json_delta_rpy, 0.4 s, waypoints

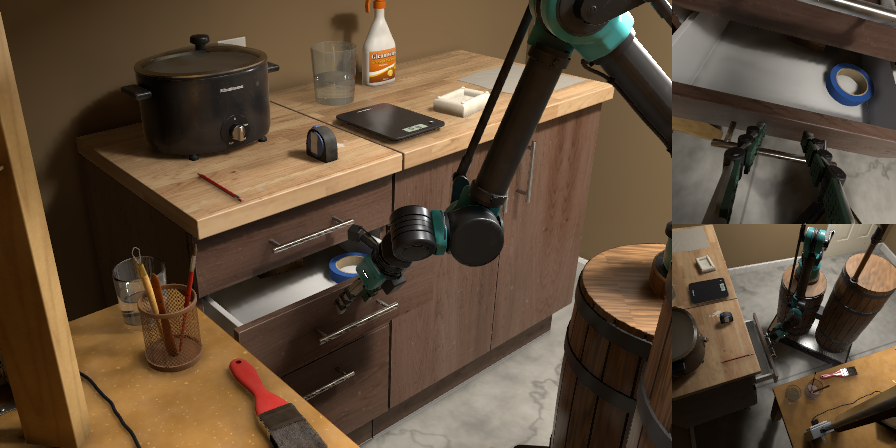R 227 603 677, 42 42 -80, 71 -71 0, 53. Camera -970 494 1441, 89 11 -45, 11 -99 -2

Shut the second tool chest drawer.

{"arm": {"position": {"x": 66.7, "y": 66.5, "z": -1.2}, "rotation": {"roll": 4.5, "pitch": -4.5, "yaw": -0.2}}}
